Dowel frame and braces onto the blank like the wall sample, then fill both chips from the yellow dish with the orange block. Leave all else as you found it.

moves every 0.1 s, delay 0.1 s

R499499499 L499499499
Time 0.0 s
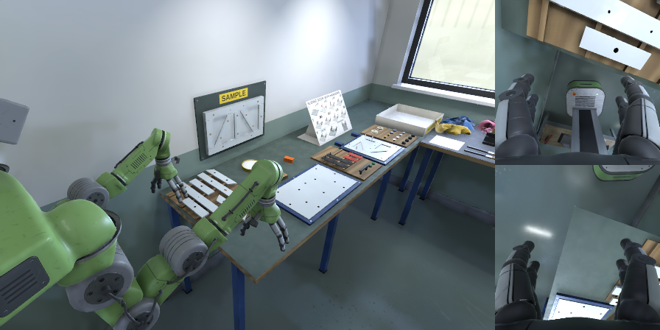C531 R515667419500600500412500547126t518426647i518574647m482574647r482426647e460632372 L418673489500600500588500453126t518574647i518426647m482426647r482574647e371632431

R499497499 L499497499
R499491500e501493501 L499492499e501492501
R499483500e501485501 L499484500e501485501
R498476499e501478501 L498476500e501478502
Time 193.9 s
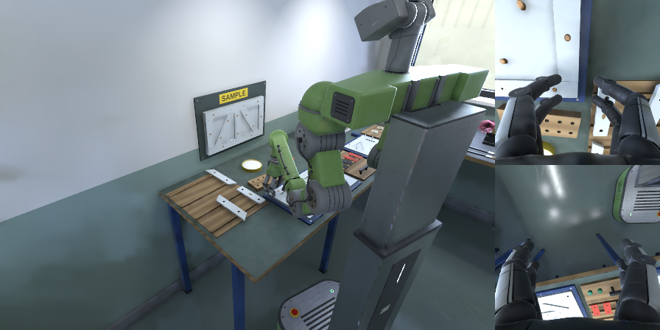C531 R722668539500600500411500454126t518426647i518574647m482574647r482426647e663627494 L530683510501600498427500432048t518532646i518468647m482467646r482532647e550646442

L454499528
L454499528
L455499529
L455498529
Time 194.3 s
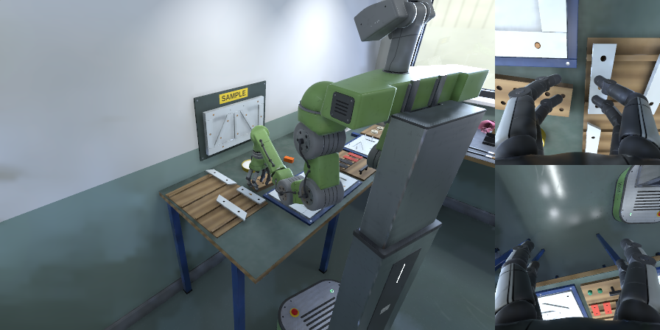C531 R722668539500600500411500454126t518426647i518574647m482574647r482426647e663627494 L512683523501600498427500432048t518532646i518468647m482468646r482532647e541644457

L455498529502500501500
L454499529
L454499529
L455499529
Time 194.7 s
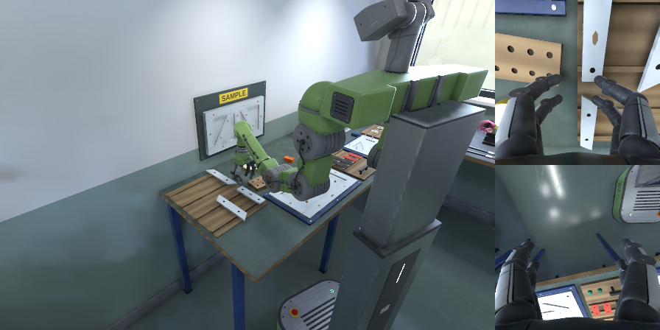C531 R722668539500600500411500454126t518426647i518574647m482574647r482426647e663627493 L493683535501600499427500432048t518532646i518468647m482468646r482532647e529640471

L455500529
L456502529502499501500
L457505528
L463509524
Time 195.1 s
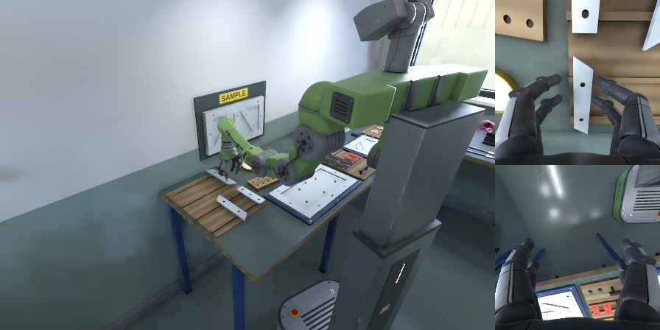C531 R722668539500600500411500454126t518426647i518574647m482574647r482426647e663627493 L475684548501600499427500432048t518532646i518468647m482468646r482532647e517630484

L472513519
L483512511
L493505505
hold
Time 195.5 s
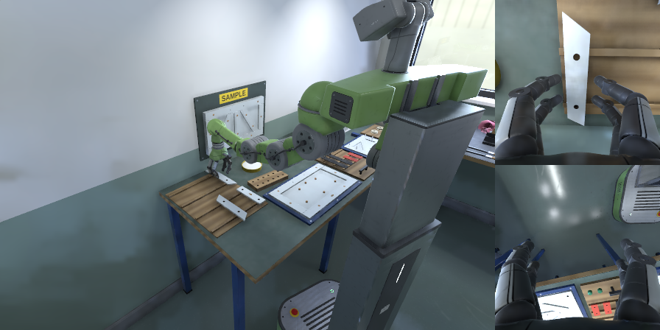C531 R722668539500600500411500454126t518426647i518574647m482574647r482426647e663627493 L467688553501600499427500431048t518532646i518468647m482468646r482532647e511621490

hold
hold
hold
L502491497e503510499
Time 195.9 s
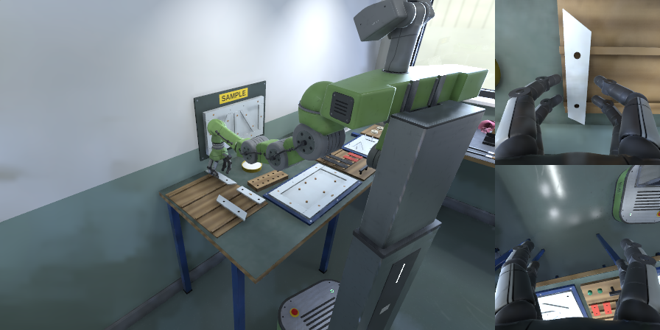C531 R722668538500600500411500454126t518426647i518574647m482574647r482426647e663627493 L467688553500600500427500431048t518532646i518468647m482468646r482532647e511622490

Re500503501 L506483493e506514494
L517484482
L528489472
L534501466499499500500
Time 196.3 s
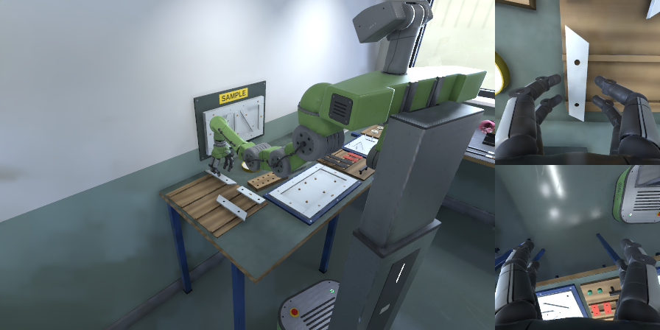C531 R722668539500600500411500454126t518426647i518574647m482574647r482426647e663627494 L473683547500600501427500431048t518532646i518468647m482468646r482532647e516632483

L533507467
L527513473
L519515481
L510510490
